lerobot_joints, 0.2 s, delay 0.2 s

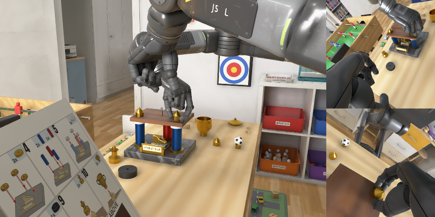R joints 107 35 -103 62 130 -108 -123, 516 -242 885, 1 0 -100, -89 45 -1, 21, tips 14 28 124, 24 65 125, 6 64 126, -10 40 66, -21 39 59. L joints 105 26 -76 76 104 -72 -7, 569 26 1000, -12 -7 -99, -49 87 0, 28, tips 16 -17 107, 16 -76 108, 6 -44 74, -10 -40 66, -21 -39 60. Torso joints 189. Base. Camera 596 604 1125, -4 -97 -25, -100 5 0
{"right_j1.pos": 107.4, "right_j2.pos": 34.5, "right_j3.pos": -102.7, "right_j4.pos": 62.2, "right_j5.pos": 130.0, "right_j6.pos": -107.6, "right_j7.pos": -122.6, "right_grip.pos": 22, "right_thumb_x.pos": 13.9, "right_thumb_y.pos": 28.1, "right_thumb_z.pos": 124.5, "right_index_x.pos": 23.8, "right_index_y.pos": 64.7, "right_index_z.pos": 125.1, "right_middle_x.pos": 5.9, "right_middle_y.pos": 64.2, "right_middle_z.pos": 125.5, "right_ring_x.pos": -9.9, "right_ring_y.pos": 40.1, "right_ring_z.pos": 65.8, "right_little_x.pos": -21.2, "right_little_y.pos": 39.4, "right_little_z.pos": 59.4, "left_j1.pos": 105.1, "left_j2.pos": 26.1, "left_j3.pos": -75.8, "left_j4.pos": 76.1, "left_j5.pos": 104.5, "left_j6.pos": -72.0, "left_j7.pos": -7.0, "left_grip.pos": 29, "left_thumb_x.pos": 16.0, "left_thumb_y.pos": -17.2, "left_thumb_z.pos": 107.0, "left_index_x.pos": 16.1, "left_index_y.pos": -76.1, "left_index_z.pos": 107.8, "left_middle_x.pos": 6.3, "left_middle_y.pos": -43.6, "left_middle_z.pos": 73.9, "left_ring_x.pos": -9.7, "left_ring_y.pos": -39.9, "left_ring_z.pos": 66.1, "left_little_x.pos": -21.1, "left_little_y.pos": -38.8, "left_little_z.pos": 59.5, "t1.pos": 189.2, "forward.pos": 0.0, "left.pos": 0.0, "turn_left.pos": 0.0}

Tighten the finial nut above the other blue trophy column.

{"right_j1.pos": 107.1, "right_j2.pos": 40.4, "right_j3.pos": -101.0, "right_j4.pos": 67.2, "right_j5.pos": 132.8, "right_j6.pos": -98.2, "right_j7.pos": -106.1, "right_grip.pos": 5, "right_thumb_x.pos": 15.4, "right_thumb_y.pos": 39.4, "right_thumb_z.pos": 121.0, "right_index_x.pos": 22.9, "right_index_y.pos": 59.9, "right_index_z.pos": 123.8, "right_middle_x.pos": 6.0, "right_middle_y.pos": 58.7, "right_middle_z.pos": 123.5, "right_ring_x.pos": -9.9, "right_ring_y.pos": 40.0, "right_ring_z.pos": 63.8, "right_little_x.pos": -21.2, "right_little_y.pos": 39.4, "right_little_z.pos": 57.4, "left_j1.pos": 105.2, "left_j2.pos": 26.0, "left_j3.pos": -75.8, "left_j4.pos": 76.1, "left_j5.pos": 104.5, "left_j6.pos": -72.0, "left_j7.pos": -7.0, "left_grip.pos": 29, "left_thumb_x.pos": 15.9, "left_thumb_y.pos": -17.4, "left_thumb_z.pos": 107.0, "left_index_x.pos": 16.0, "left_index_y.pos": -75.9, "left_index_z.pos": 107.8, "left_middle_x.pos": 6.3, "left_middle_y.pos": -43.6, "left_middle_z.pos": 74.0, "left_ring_x.pos": -9.7, "left_ring_y.pos": -39.8, "left_ring_z.pos": 66.1, "left_little_x.pos": -20.9, "left_little_y.pos": -38.7, "left_little_z.pos": 59.6, "t1.pos": 189.2, "forward.pos": 0.0, "left.pos": 0.0, "turn_left.pos": 0.0}
